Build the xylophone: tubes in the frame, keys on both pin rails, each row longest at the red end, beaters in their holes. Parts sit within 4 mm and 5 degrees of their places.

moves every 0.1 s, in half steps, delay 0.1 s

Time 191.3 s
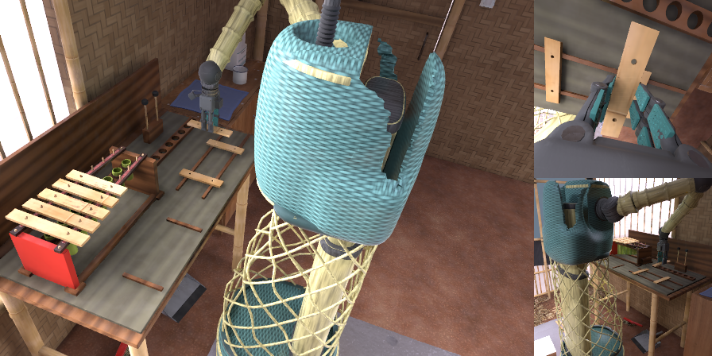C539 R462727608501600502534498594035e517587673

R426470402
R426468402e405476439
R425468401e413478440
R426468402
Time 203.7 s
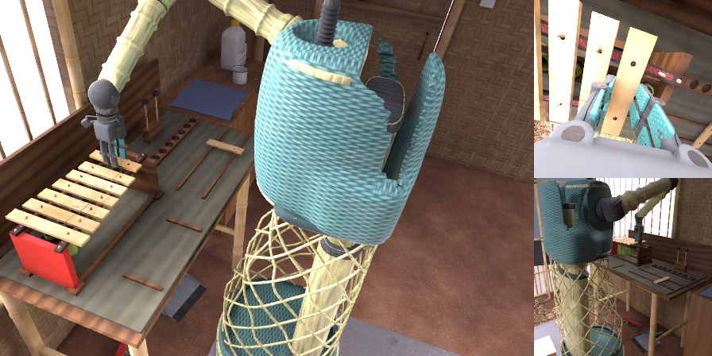C539 R395711523500600501534499594035e443583606

R500520500
hold
hold
hold
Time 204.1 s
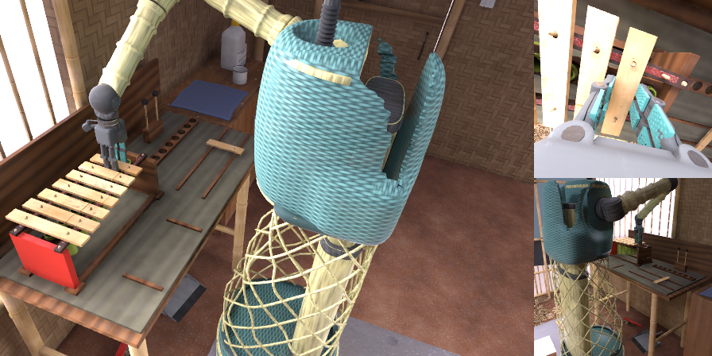C539 R394714523500600501534499594035e442585605

R500504500500500500510
R500504500500500500504
hold
hold
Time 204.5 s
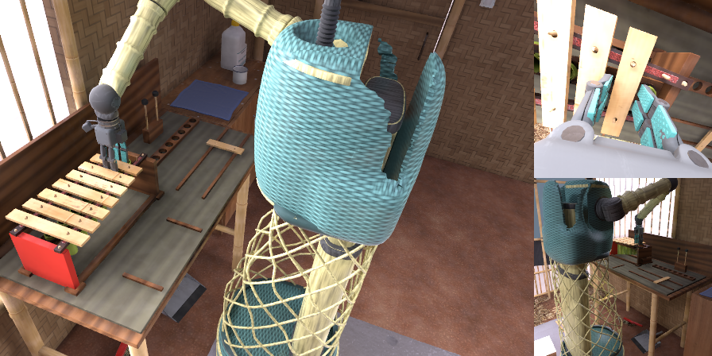C539 R395714523500600501534499594042e442585605

hold
hold
R501494498
R500482500
R503462502
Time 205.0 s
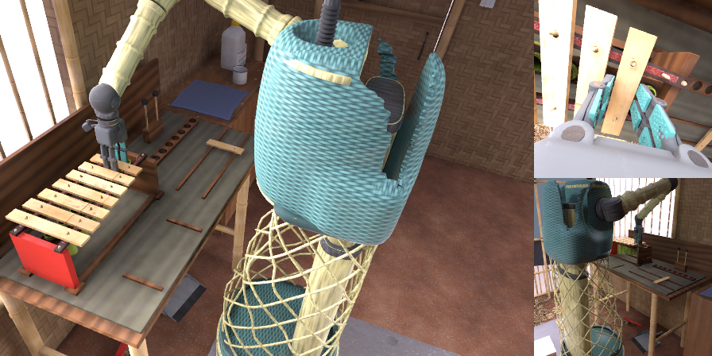C539 R395713523500600501534499594039e443585605

R508444506
R520442520
R538462542
R557486564500500500510
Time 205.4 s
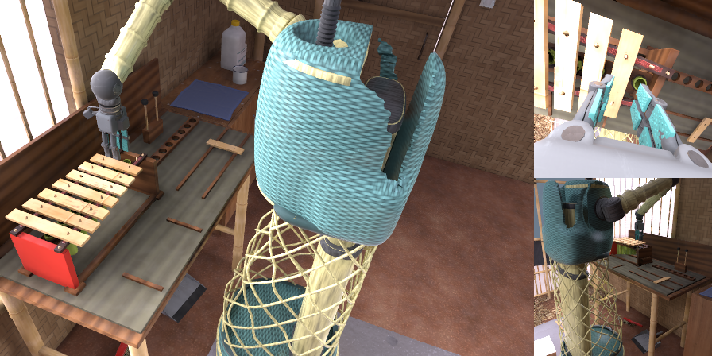C539 R399701528500600501534499594039e449576612

R573512582
R582528594
R584534593
R583534592
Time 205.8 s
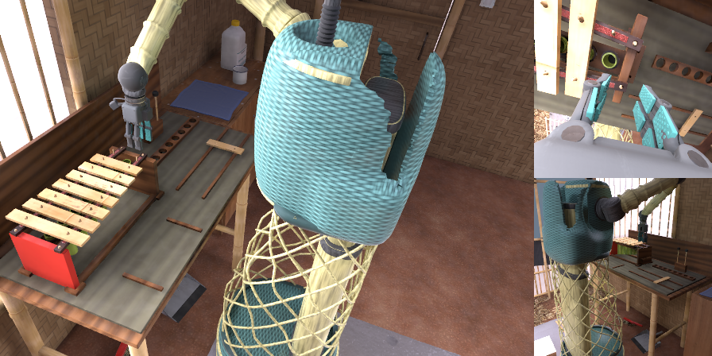C539 R413705544500600501534499594049e458573624

R583536592
R583536592
R584536593
R584536593e581514581
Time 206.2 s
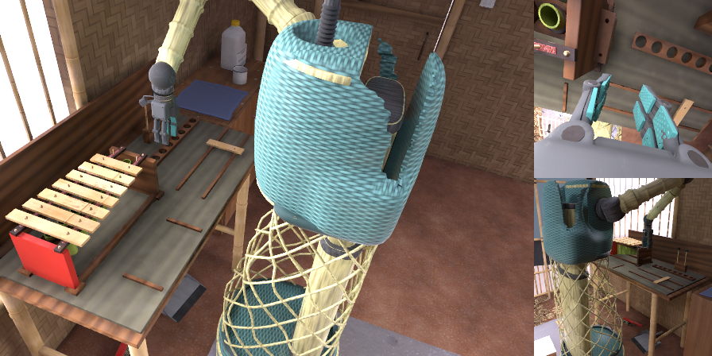C539 R432712564500600501534499594049e471574640

R583536592
R580536593
R582536594501500498500
R583536592
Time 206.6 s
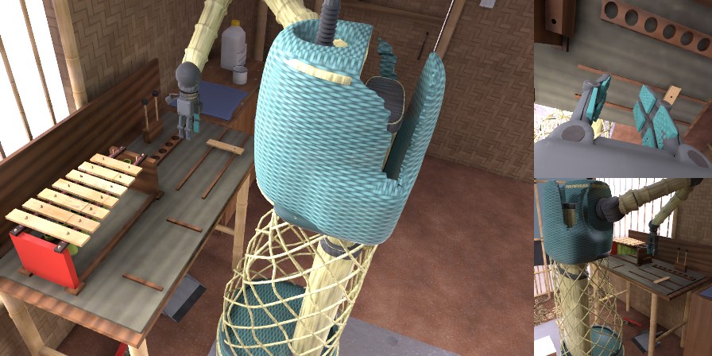C539 R449719584500600500534500594049e490578657

R584538593501500498500
R581542591
R579548591
R570556582e601536543
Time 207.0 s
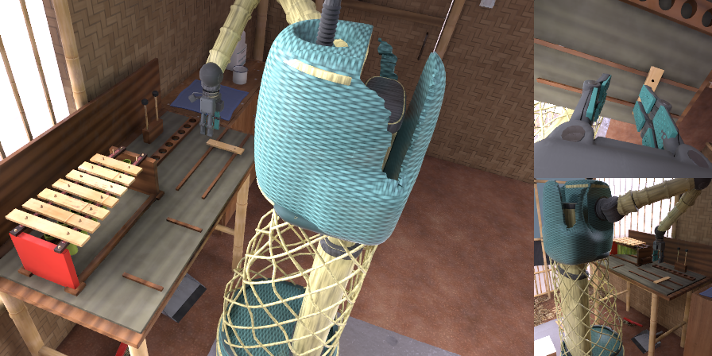C539 R470729607501600500534500594049e519586674

R560564569e577542532
R544566552e545544520
R525564532
R513552515
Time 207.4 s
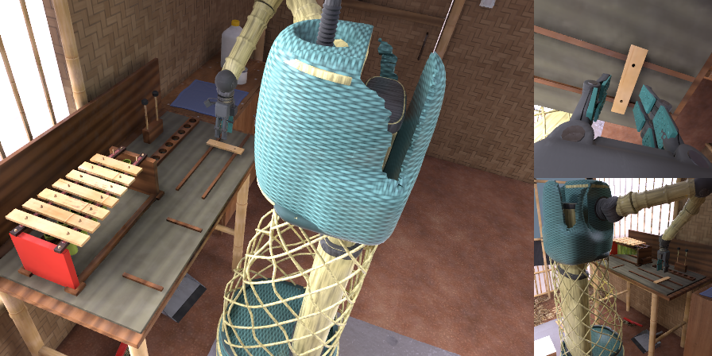C539 R480741618501600500534500594049e530594679

R505536506
R500520500
hold
hold
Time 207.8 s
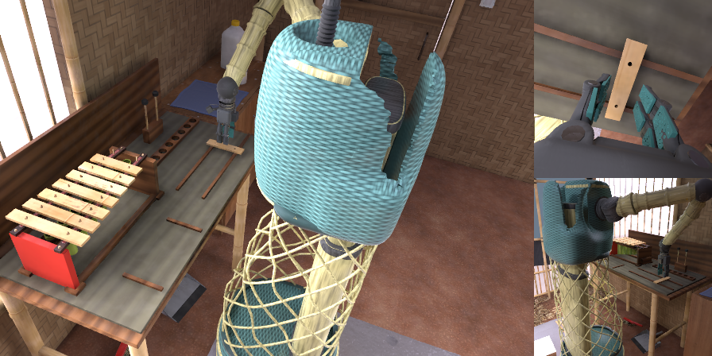C539 R481747619501600500534499594049e529600680

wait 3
R498502499
hold
hold
R500500497
hold
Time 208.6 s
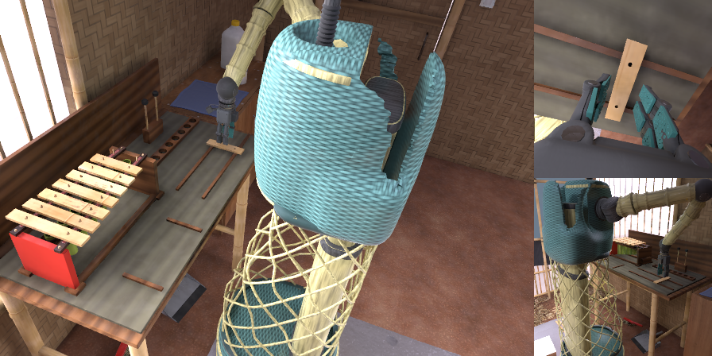C539 R480747619501600501534499594049e529600680

R498504499
R501512498
R501522498
R501530498
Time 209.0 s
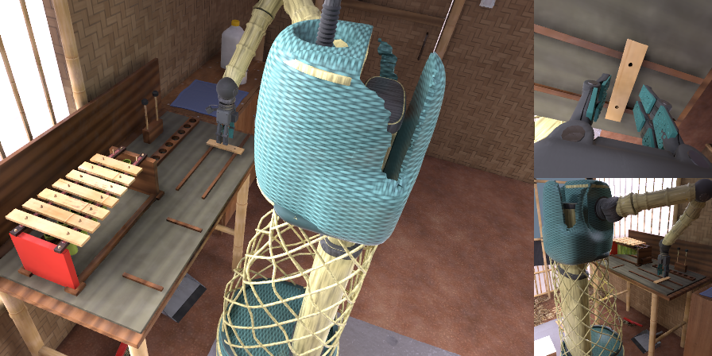C539 R481749619501600501534499594049e527601680

R504534498
R501532498
R501526498
R501516498
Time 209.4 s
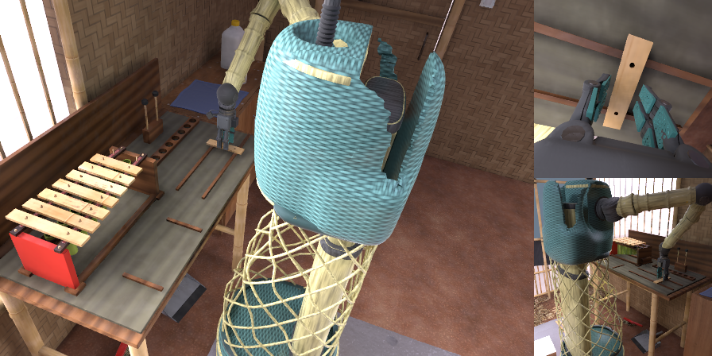C539 R481755619501600501534499594049e525605681

R498506499500500500481
hold
hold
R501502498
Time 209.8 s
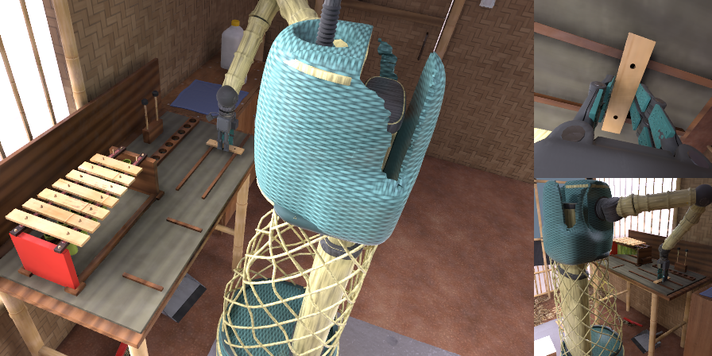C539 R481756619501600501534499594035e524606680

R501500498
R501488498500500500492
R498474499
R492454491
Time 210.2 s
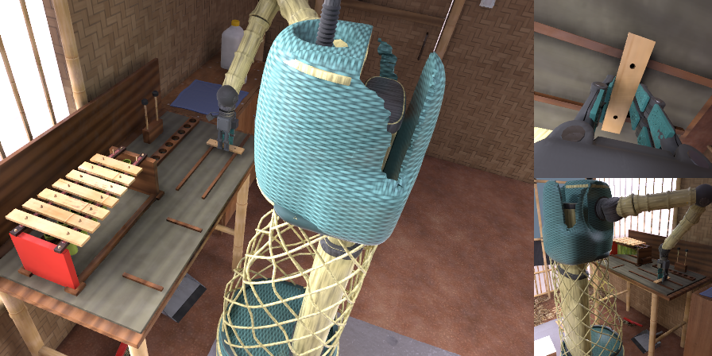C539 R481755619501600501534499594035e524605681

R483438479
R460436457
R437442434
R423452420
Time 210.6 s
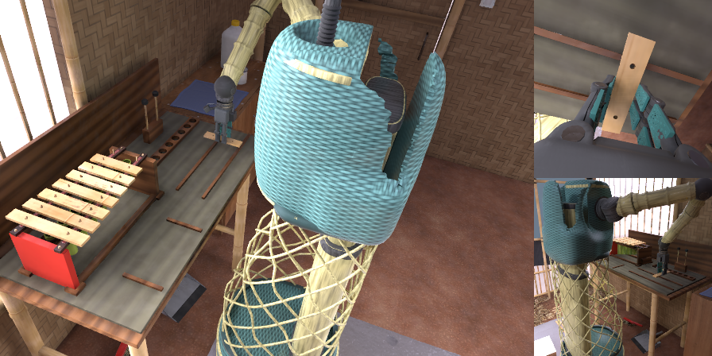C539 R477743614501600500534499594035e524597679

R418456416
R418456413
R419456415e414468448
R417458415
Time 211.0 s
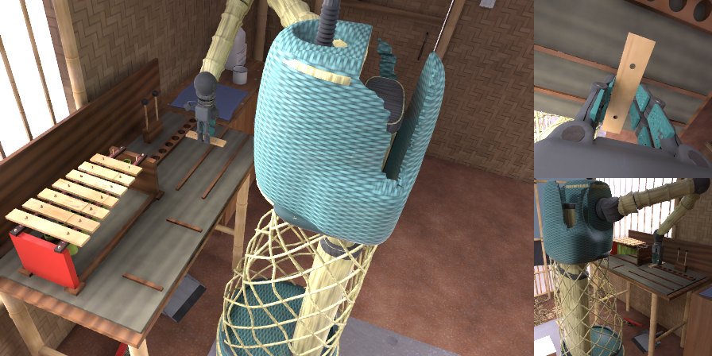C539 R460733597502600501534498594035e501589668

R417458415
R417458415
R418458413
R418458413
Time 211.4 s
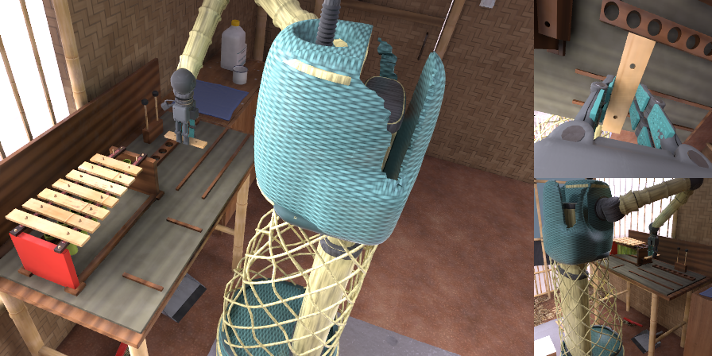C539 R442723579502600501534498594035e482583654

R418456416
R417458418e448484440
R418458416e449488438
R420458417e452488438
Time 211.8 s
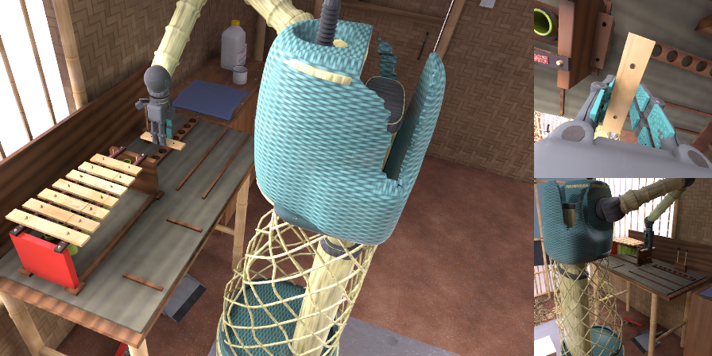C539 R424713560501600501534498594035e468578639

R421460419e455488437
R428466426e459494443
R438474437e465496450
R452492450e471504460
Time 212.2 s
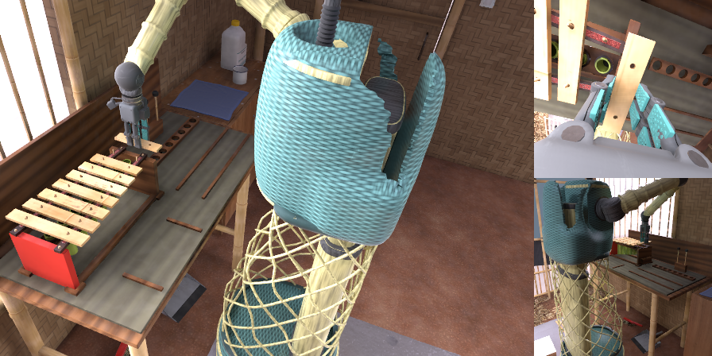C539 R407705543502600501534498594035e457577625

R465508463e476510469
R480518480
R494520495
R500514500
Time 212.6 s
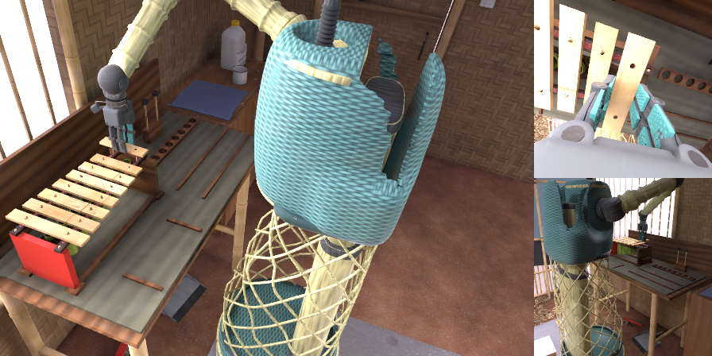C539 R399705535501600501534499594035e451580618

hold
hold
R501506498
R501510498
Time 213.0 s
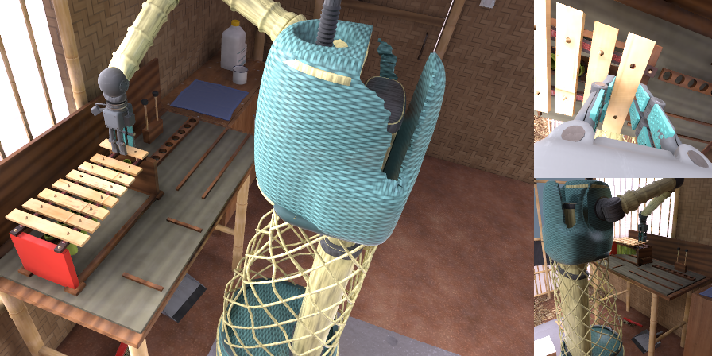C539 R399706535501600501534499594035e451580618

R503514500502502501500
R502516501
R501516498
R501516498
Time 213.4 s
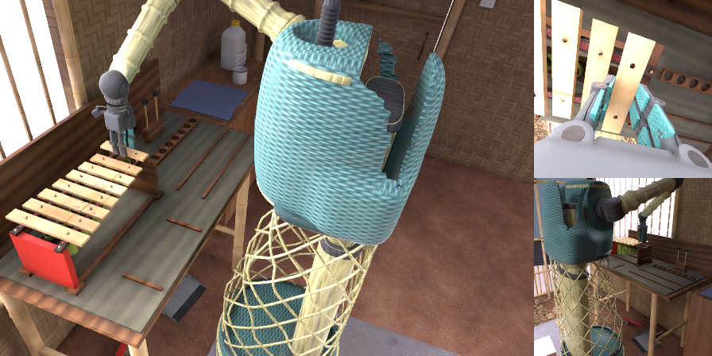C539 R399709535500600501535499594035e450581617

R502518501
R502520501
R500520500
R498516499499500502500
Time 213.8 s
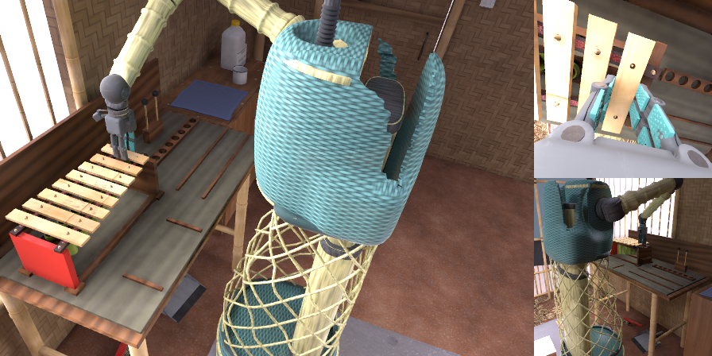C539 R399712535501600501535498594035e449583616

hold
hold
hold
hold
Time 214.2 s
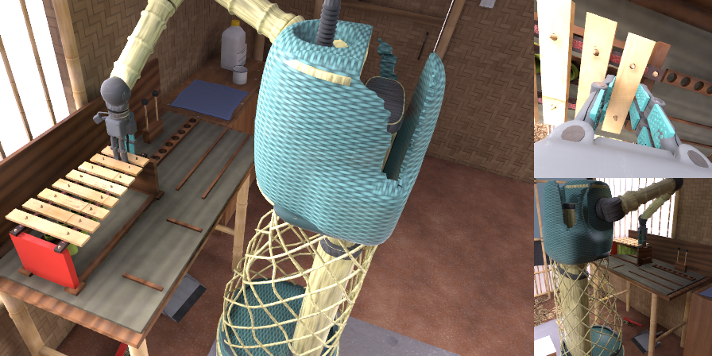C539 R399714535500600501535499594035e448584616

R500504500500500500510
R500504500500500500504
hold
hold
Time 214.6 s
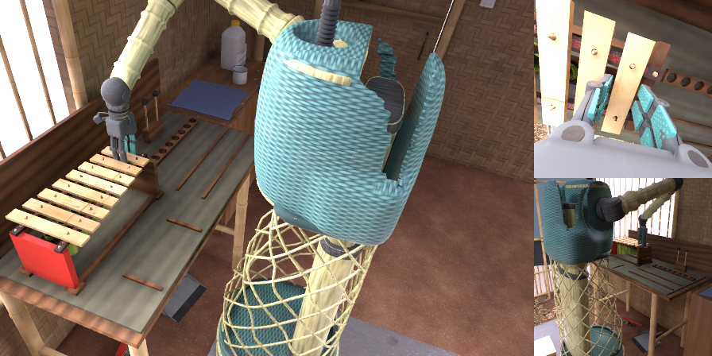C539 R399714535500600501535499594039e448584616

R501494498
R501484498
R500468503
R499450507
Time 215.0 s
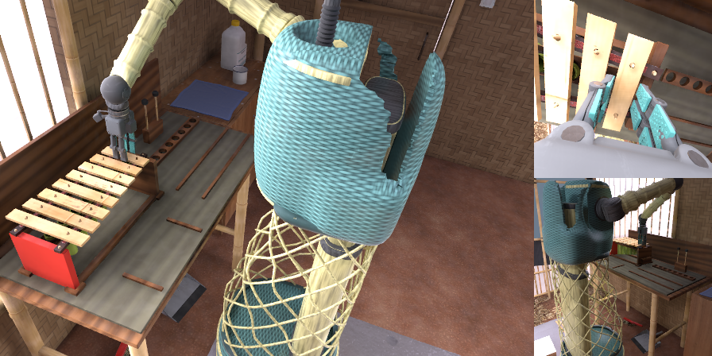C539 R399712535500600501535499594039e449583616

R499446524
R501454551
R497468582
R496482606
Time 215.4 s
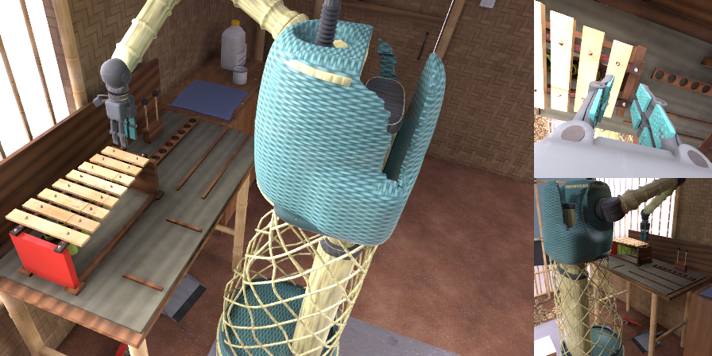C539 R399701543500600501535499594039e455577622

R498492617
R496496619
R495494620501498498500
R496494619
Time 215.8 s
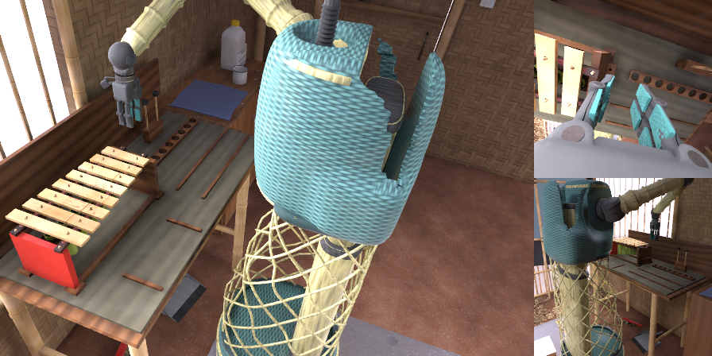C539 R398698568500600500535500594039e468578639

R496494619
R496494619
R495494620
R496494616e559514548
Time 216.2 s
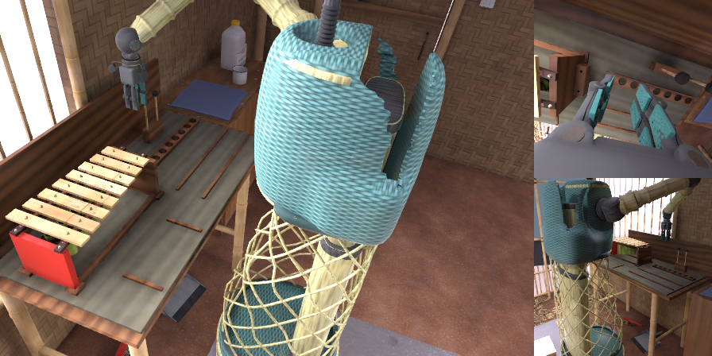C539 R397696597501600500534500594039e484581655

R495498610e551518542
R497506599e541520535
R497518579
R497530553
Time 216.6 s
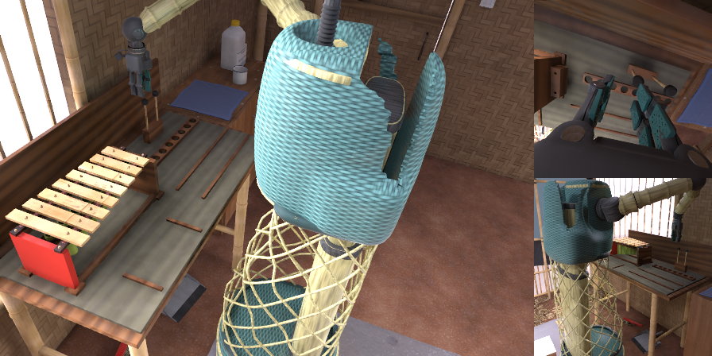C539 R397697619501600500534500594039e493586663

R498532529
R499524512
R502516501
R501508498
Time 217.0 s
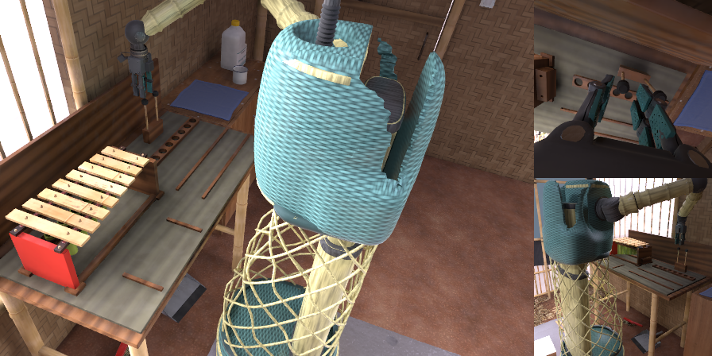C539 R396702623501600500534499594039e493588664

hold
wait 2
R500508497
R500516497
R500522500
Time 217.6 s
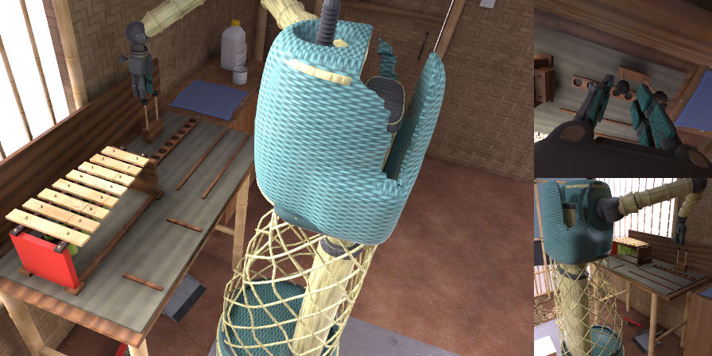C539 R396703623501600501534499594039e493589664

R500524500
R498530499498500499500
R500534497
R501532498
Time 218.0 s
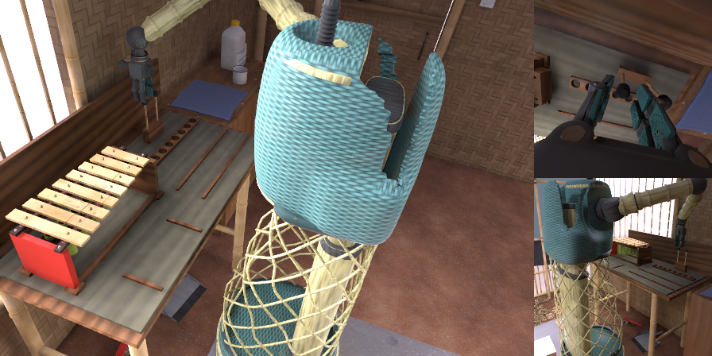C539 R396708623501600500534499594039e491591663

R500524500
R500514500
R501506498502500501479
hold
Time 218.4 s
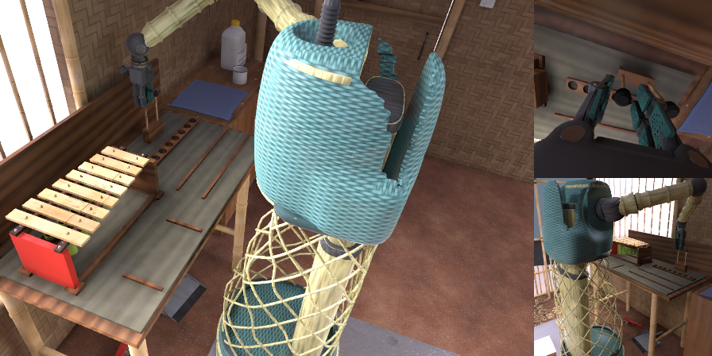C539 R396713623502600500534499594039e489594663

R500500497
hold
R498500499
R500488500500500500494
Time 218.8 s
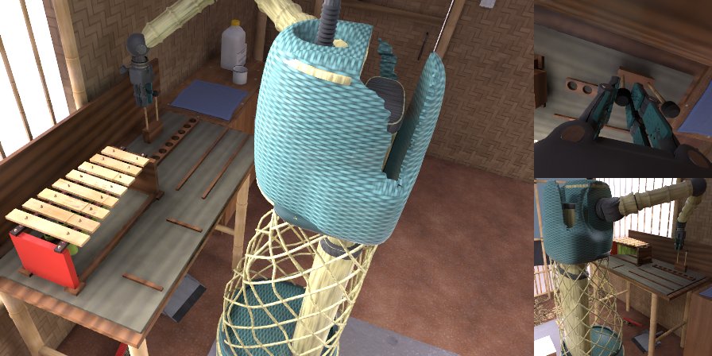C539 R396713623501600501534499594022e489593663

R501472498
R501444498
R500422497
R500412497
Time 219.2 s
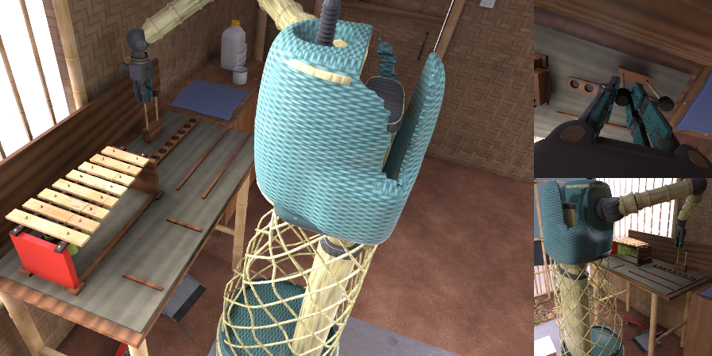C539 R396707623501600501534499594022e492590663

R503414492
R508428473
R512446449
R519468413
